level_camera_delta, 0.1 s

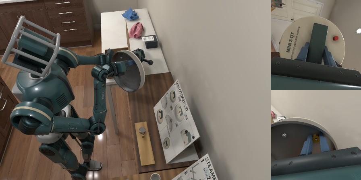R -52 700 876, 69 26 68, 70 -48 -52, 21. L -49 788 932, -18 -28 -94, 1 -96 28, 40. Base. Camera 1196, -3 72 69, 100 5 0

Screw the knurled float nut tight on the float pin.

R500501500500500500479 L499496501501501503460 B500500500
